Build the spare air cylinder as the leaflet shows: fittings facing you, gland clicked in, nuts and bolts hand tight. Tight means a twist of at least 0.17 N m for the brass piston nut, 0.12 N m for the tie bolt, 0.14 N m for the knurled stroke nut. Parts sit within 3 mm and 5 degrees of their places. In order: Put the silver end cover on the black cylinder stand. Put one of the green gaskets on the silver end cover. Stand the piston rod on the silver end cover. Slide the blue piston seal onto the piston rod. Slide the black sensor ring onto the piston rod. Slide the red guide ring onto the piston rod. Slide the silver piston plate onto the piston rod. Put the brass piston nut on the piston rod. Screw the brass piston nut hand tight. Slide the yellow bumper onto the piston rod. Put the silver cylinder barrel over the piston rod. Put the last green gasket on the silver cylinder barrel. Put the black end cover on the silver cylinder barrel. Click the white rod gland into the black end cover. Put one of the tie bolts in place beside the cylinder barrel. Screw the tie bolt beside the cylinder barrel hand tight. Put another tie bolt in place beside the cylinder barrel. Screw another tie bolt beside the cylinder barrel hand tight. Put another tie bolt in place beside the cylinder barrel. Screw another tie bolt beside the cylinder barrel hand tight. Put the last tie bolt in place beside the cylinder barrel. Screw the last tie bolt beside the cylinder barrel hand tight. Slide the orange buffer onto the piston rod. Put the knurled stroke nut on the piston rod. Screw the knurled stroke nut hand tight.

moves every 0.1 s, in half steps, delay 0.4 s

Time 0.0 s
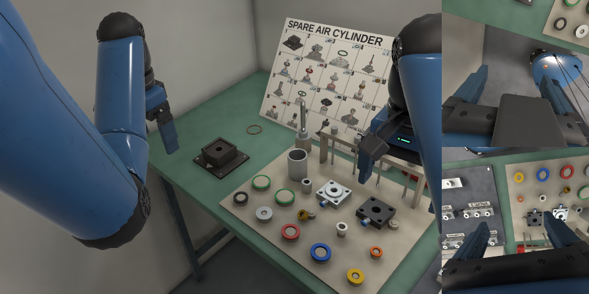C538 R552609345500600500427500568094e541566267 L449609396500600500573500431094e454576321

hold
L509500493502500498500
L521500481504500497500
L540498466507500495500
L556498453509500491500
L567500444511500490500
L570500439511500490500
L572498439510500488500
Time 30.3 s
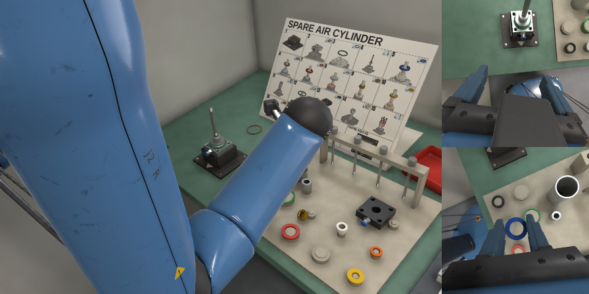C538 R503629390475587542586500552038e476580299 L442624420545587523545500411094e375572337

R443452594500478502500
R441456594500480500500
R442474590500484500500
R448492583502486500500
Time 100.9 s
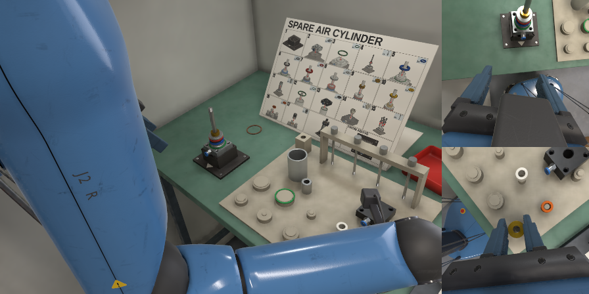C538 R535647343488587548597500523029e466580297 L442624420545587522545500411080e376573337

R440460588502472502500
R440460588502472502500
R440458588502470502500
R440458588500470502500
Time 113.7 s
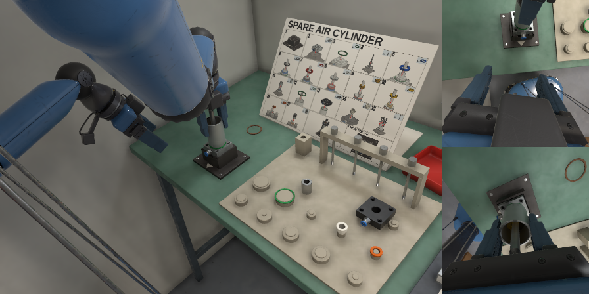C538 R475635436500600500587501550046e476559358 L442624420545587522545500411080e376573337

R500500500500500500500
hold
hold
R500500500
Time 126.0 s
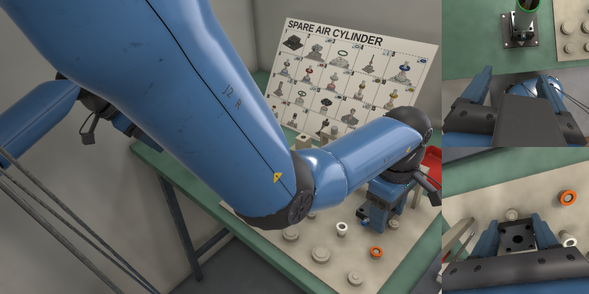C538 R562656368500600500422500437056e502574320 L442624420545587522545500411080e376573337

R418456562500498502500
R416458562
R416456562
R416456562
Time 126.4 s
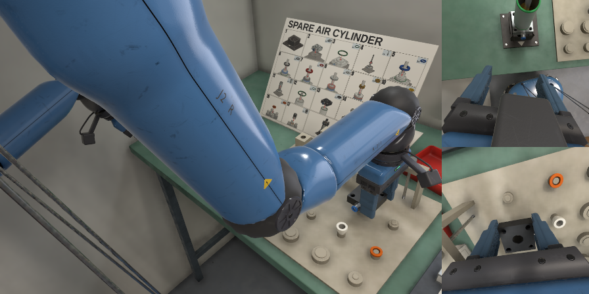C538 R554645374500600500422500437056e496576320 L442624420545587522545500411080e376573337

R416456564502498500500
R416454564
R416454564500498502500
R418456564
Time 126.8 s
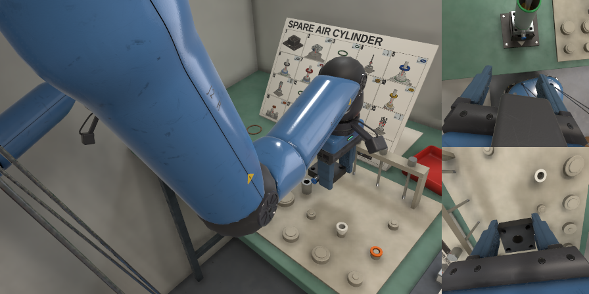C538 R535636388500600499423500436056e490576323 L442624420545587522545500411080e376573338

R418456564
R416456562
R415456560500498502500
R416458562
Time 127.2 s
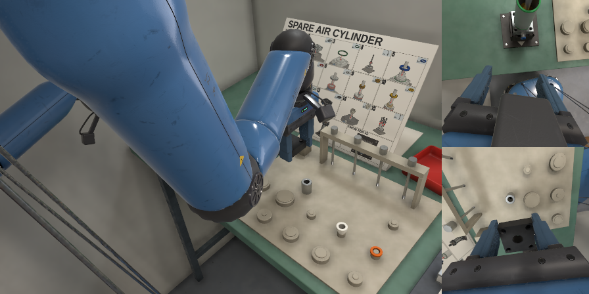C538 R517626402500600500424500435056e487574330 L442624420545587522545500411080e376573337

R416462562
R419470560502498500500
R427480555
R446490541
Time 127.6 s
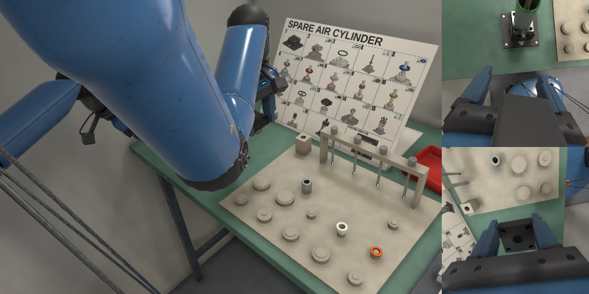C538 R499617416500600500424500435056e483570341 L442624420545587522545500411080e376573337

R464496526
R483498512
hold
R500498500
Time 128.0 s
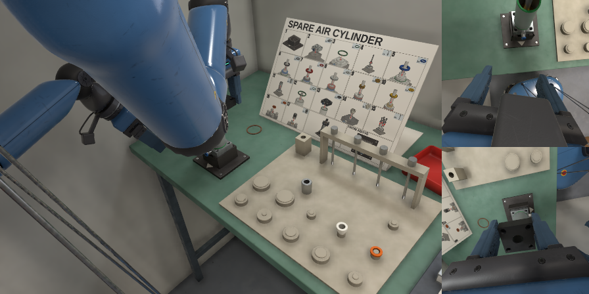C538 R484612428500600500425500434056e479565349 L442624420545587522545500411080e376573337

hold
R500500500
R500510500
R500520500
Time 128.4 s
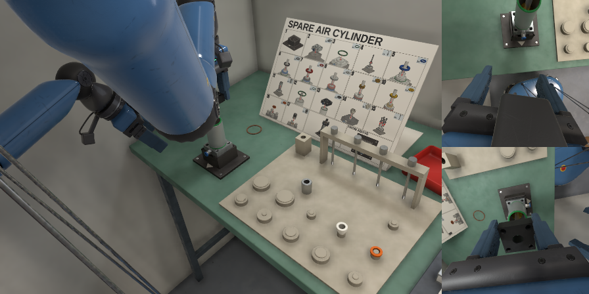C538 R479611432500600500425500434056e477563352 L442624420545587522545500411080e376573337

R500526500
R500532500
R498536498
R498538498
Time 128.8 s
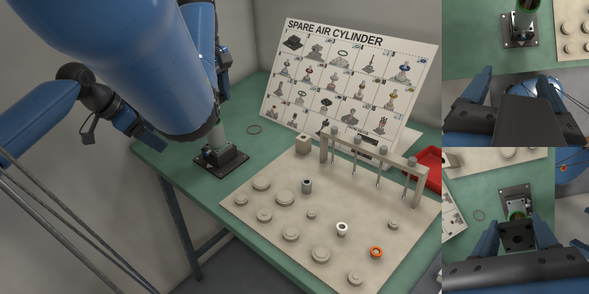C538 R479613432500600500425500434056e477563352 L442624420545586522545500411080e376573337

R498530500
R500520500
R500508500
R502502500
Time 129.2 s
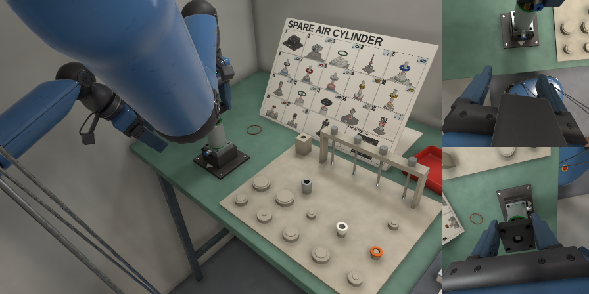C538 R479621432500600500425500434056e477564352 L442624420545587522545500411080e376573337

R502502500
R502504500
hold
hold
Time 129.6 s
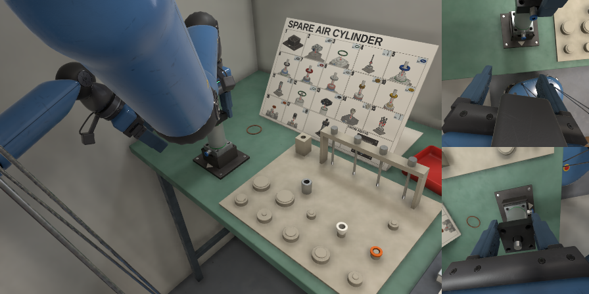C538 R479625432500600500425500434056e477564352 L442624420545587522545500411080e376573337

R500500500498500500515
R500500500498500500509
hold
hold
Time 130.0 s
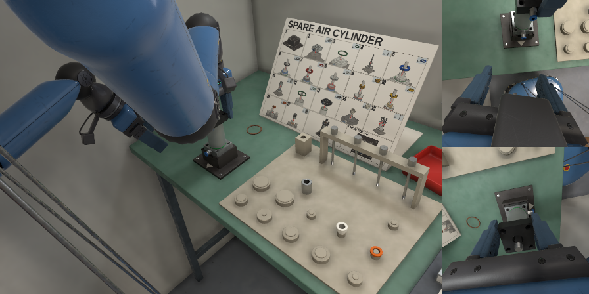C538 R479625432500600500425500434056e477564352 L442624420545586522545500411080e376573337

hold
hold
R500496498
R500478498
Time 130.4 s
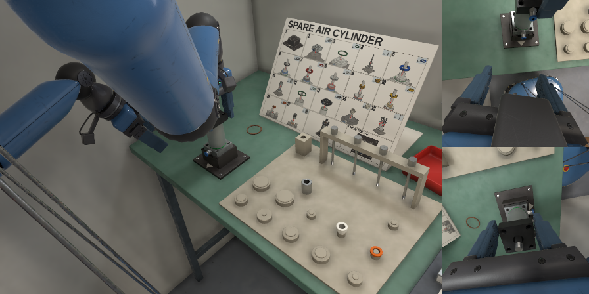C538 R479625432500600499425499434066e477563352 L442624420545587522545500411080e376573337

R505464491500502500471
R531484465500508500500
R558514436500514500500
R574532418500520500500
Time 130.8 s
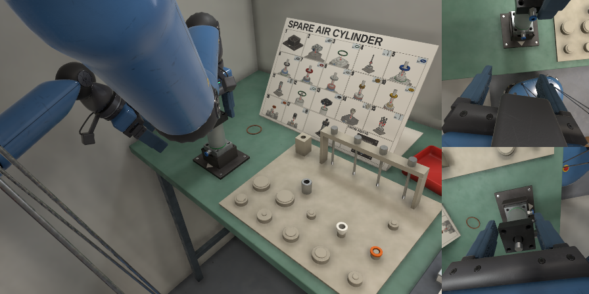C538 R479624432500600499425499434065e477564352 L442624420545587522545500411080e376573337

R578536412500524500500
R576538412500526500500
R574538414500526500500
R576538414500524500500
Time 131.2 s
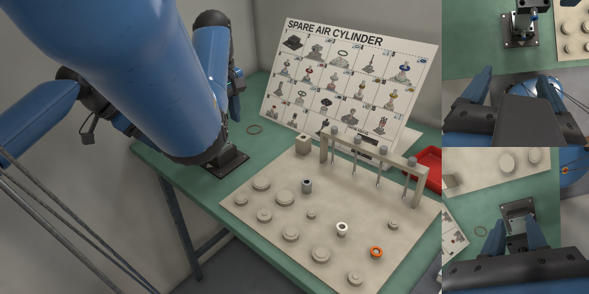C538 R490624420500600500419500442036e481570340 L442624420545586522545499411080e376573337

R576536414498524498500
R576536414498526498500
R576538414500526498500
R576538414500524500500
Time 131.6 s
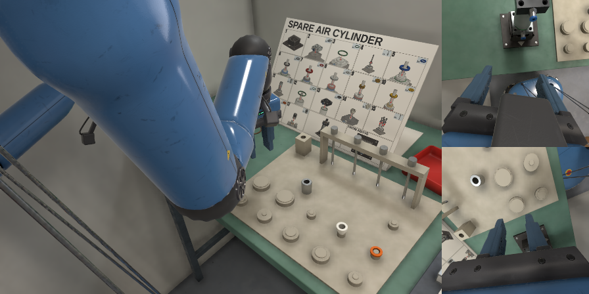C538 R506633400499600501409499458036e483577324 L442624420545586522545500411080e376573337

R574536414500522500500
R570534419500520498500
R565530427498516498500
R551522445498512498500
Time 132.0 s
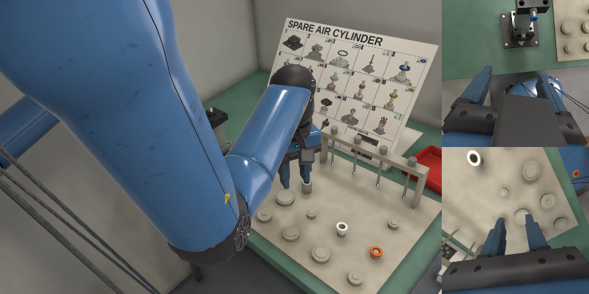C538 R523641381499600500403499477036e483579312 L442624420545586522545500411080e376573337

R533514465
R517506484500502498500
R506502495
hold
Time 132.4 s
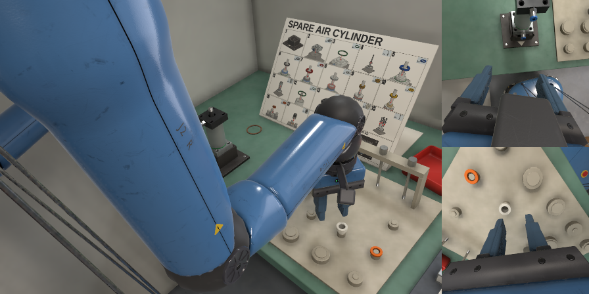C538 R536647365499600500401499489036e483580307 L442624420545586522545500411080e376573337

hold
R498508502
R498518502
R500520500
R500518500500500500464
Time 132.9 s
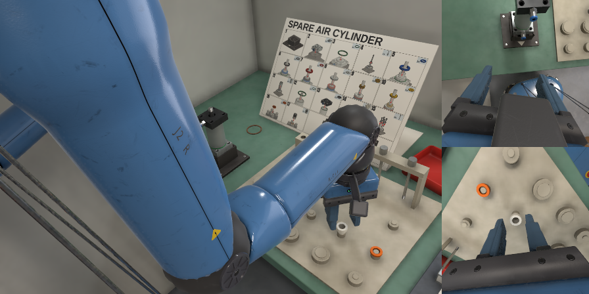C538 R538648363500600500400500490036e483580306 L442624420545586522545500411080e376573337

hold
R500502500
hold
hold
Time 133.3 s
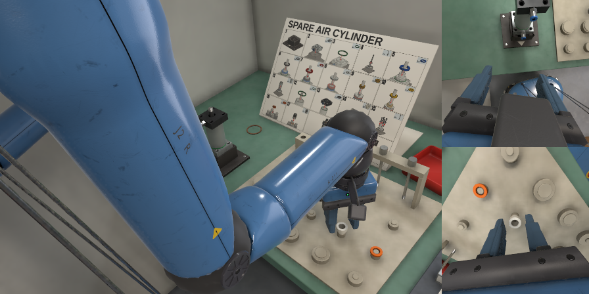C538 R538652363500600500400500490036e483580307 L442624420545587522545500411080e376573337

hold
R500496500
R498478502
R493460507500498500500
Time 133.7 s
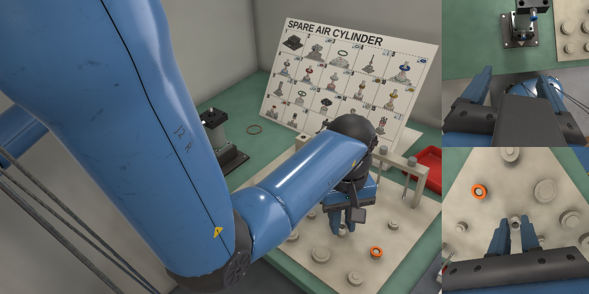C538 R538653363500600500400500490021e483580307 L442624420545586522545500411080e376573337

R473452531498492500500
R449450557498486500500
R435450575500480500500
R429450579500474502500
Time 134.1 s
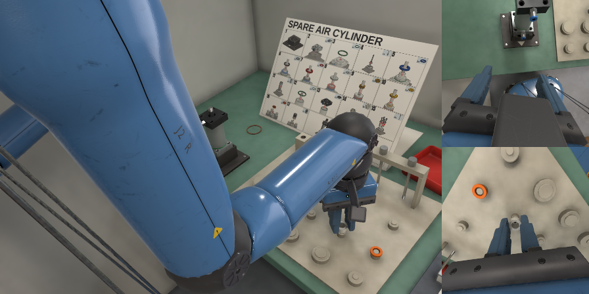C538 R538650364500600500401500490021e483580307 L442624420545587522545500411080e376573337

R429450579500472502500
R430450581500472502500
R429450579500472502500
R429450579500472502500
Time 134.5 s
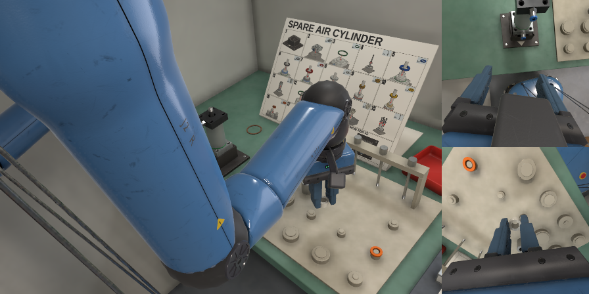C538 R527639377501600499403501478021e483579311 L442624420545587522545500411080e376573337

R429450579500474502500
R430448581500474500500
R430448581500472500500
R429450579500472502500
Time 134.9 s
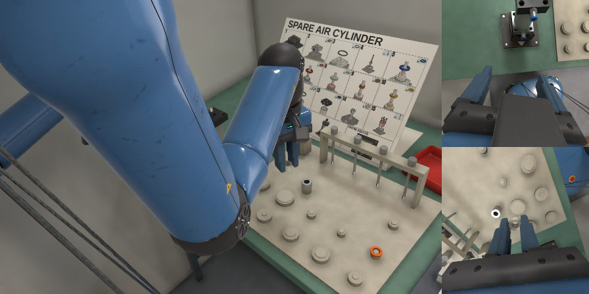C538 R513629392500600499408500460021e484578319 L442624420545587522545500411080e376573337

R427452579502474502500
R430454581502474500500
R431466579500478500500
R437478572500482502500
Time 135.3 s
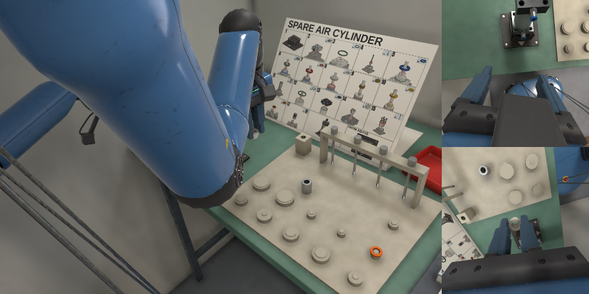C538 R496617412501600499420500440021e482572337 L442624420545587522545500411080e376573337

R451488555502488502500
R469496535502494500500
R485500515
R496498502
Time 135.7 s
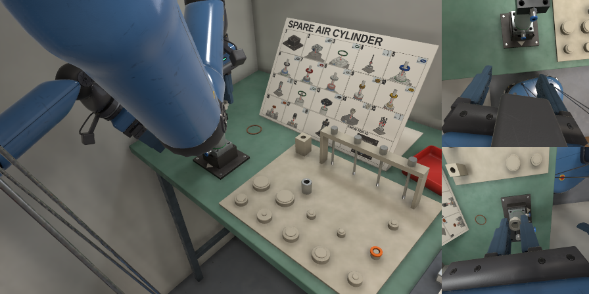C538 R481608430501600499432500426021e477562353 L442624420545587522545500411080e376573337

hold
R500500500500498500500
hold
hold
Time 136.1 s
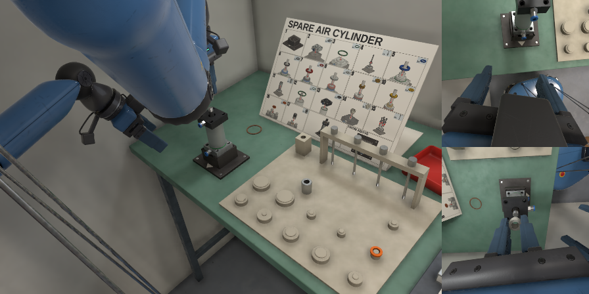C538 R475607436501600499436500423021e475559357 L442624420545587522545500411080e376573337

R500516500
R500532500500502502500
R500534498
R502528500
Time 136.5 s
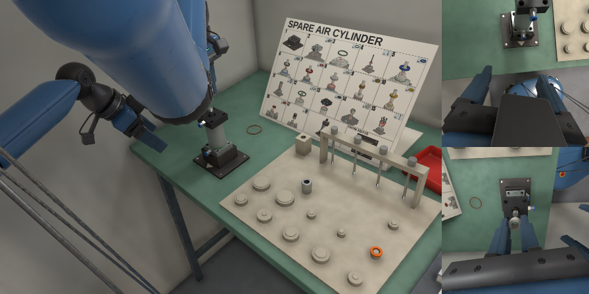C538 R475607436500600500436500423021e475559357 L442624420545587522545500411080e376573337

R500530500
R500532500
R500540498
R502530502
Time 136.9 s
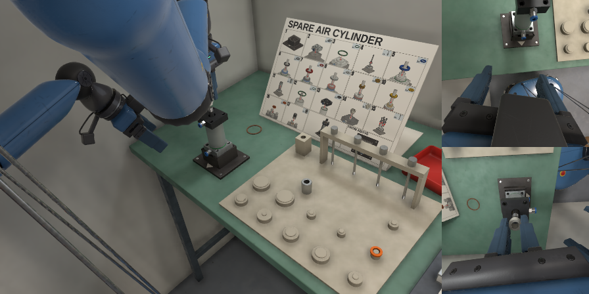C538 R475613436500600499436499423021e476560357 L442624420545587522545500411080e376573337

R500514502
hold
hold
hold
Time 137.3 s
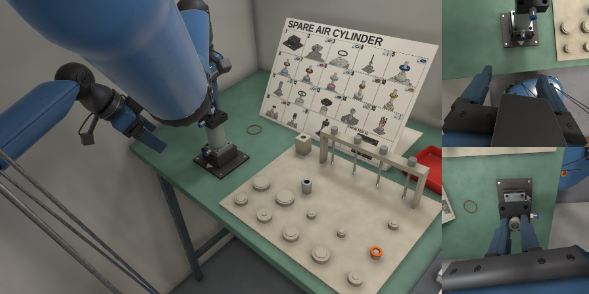C538 R475620436500600500436500424021e476560357 L442624420545586522545500411080e376573337

R500498500
hold
R500504502
R500510500
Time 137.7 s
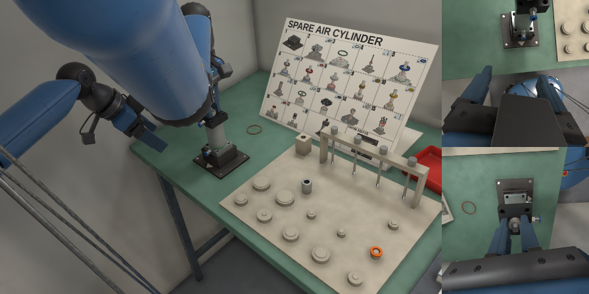C538 R475621436500600500436499424021e476560357 L442624420545586522545500411080e376573337

R500514500
R500520498
R500522498
hold
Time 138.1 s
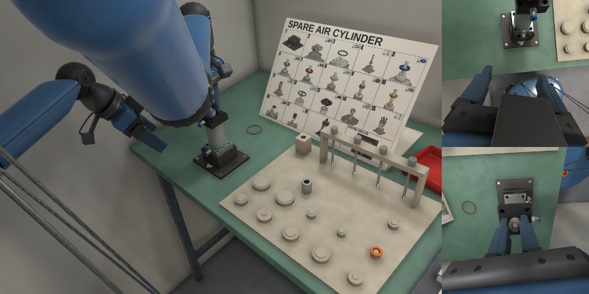C538 R475621437500600500436499423021e476560357 L442624420545587522545500411080e376573337

hold
hold
R500514500
R500508500
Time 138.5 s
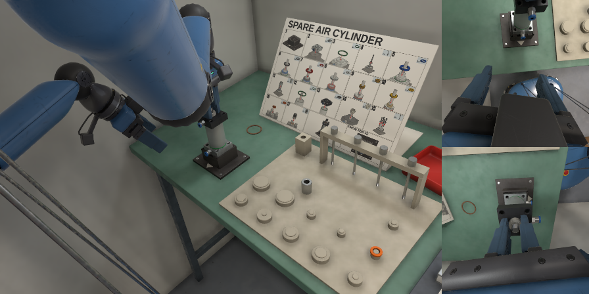C538 R475621436500600501435500424021e476559357 L441624419545586522545500411080e376573337

R500500500
R500496500
R500494500
hold
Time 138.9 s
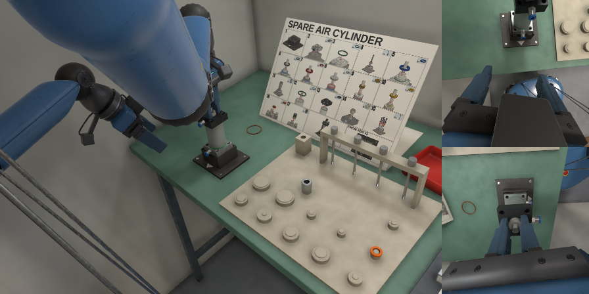C538 R475621436500600500436500424021e476560357 L442624420545586522545500411080e376573337

hold
hold
hold
hold
